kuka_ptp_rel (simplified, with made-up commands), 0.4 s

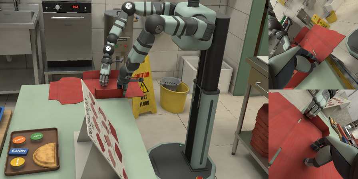R joints 94 15 35 79 -1 -11 -84, 526 -39 875, 2 0 -100, 34 94 1, 40, tips 13 13 104, 18 65 106, 3 66 105, -10 66 102. L joints 106 18 10 93 -22 -19 -95, 450 132 885, -1 0 -100, -4 100 0, 1, tips 15 -37 101, 17 -48 104, 3 -52 104, -10 -57 102. Torso joints 840. Base. Camera 742 1654 1674, -20 -88 -44, -98 20 5

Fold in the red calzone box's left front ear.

R: GRIP(41.4)
L: PTP_REL {A1 1.14, A2 0.13, A3 -0.26, A4 1.17, A5 0.08, A6 0.10, A7 0.03}
L: GRIP(0.0)
L: SET_thumb({thumb_x 0.8, thumb_y 9.7, thumb_z 4.0})
L: SET_index({index_x 0.4, index_y -6.7, index_z 2.0})
L: SET_middle({middle_x -0.5, middle_y -2.9, middle_z 0.9})
L: SET_ring({ring_x 0.0, ring_y -0.4, ring_z 0.0})
